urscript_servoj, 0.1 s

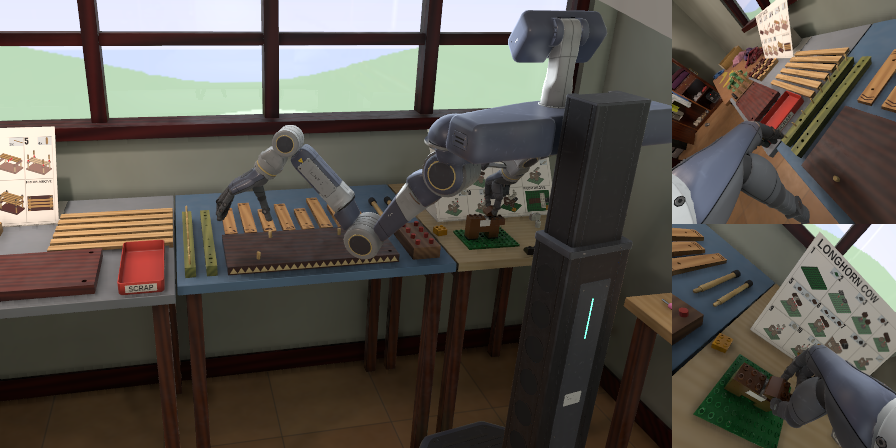R joints 47 94 -108 128 44 -78 103, 411 -162 102, 1 0 -100, 98 -20 1, 14, tips 16 27 124, 15 68 125, 7 45 63, -10 42 56, -22 42 51. L joints 34 48 16 90 -18 -98 3, 434 580 167, 0 0 -100, -50 -87 0, 96, tips 15 12 123, 21 -106 124, 4 -106 125, -13 -107 122, -28 -104 102. Torso joints 524. Base. Camera -1062 970 804, 85 -36 -39, -38 -92 3
servoj([0.8250, 1.6472, -1.8902, 2.2350, 0.7608, -1.3602, 1.7947]) # right
rq_move(218) # right
set_thumb([0.016, 0.027, 0.124]) # right
set_index([0.015, 0.068, 0.125]) # right
set_middle([0.007, 0.045, 0.063]) # right
set_ring([-0.010, 0.042, 0.056]) # right
set_little([-0.022, 0.042, 0.051]) # right
servoj([0.5910, 0.8324, 0.2738, 1.5677, -0.3224, -1.7171, 0.0473]) # left
rq_move(0) # left
set_thumb([0.015, 0.012, 0.123]) # left
set_index([0.021, -0.106, 0.124]) # left
set_middle([0.004, -0.106, 0.125]) # left
set_ring([-0.013, -0.107, 0.122]) # left
set_little([-0.028, -0.104, 0.102]) # left
set_torso([0.524])
set_base([0.000, 0.000, 0.0000])

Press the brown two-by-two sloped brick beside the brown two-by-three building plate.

servoj([0.8148, 1.6379, -1.9084, 2.2271, 0.7376, -1.3529, 1.7887]) # right
rq_move(255) # right
set_thumb([0.018, 0.050, 0.117]) # right
set_index([0.018, 0.046, 0.118]) # right
set_little([-0.021, 0.042, 0.051]) # right
set_base([0.000, 0.000, -0.0001])
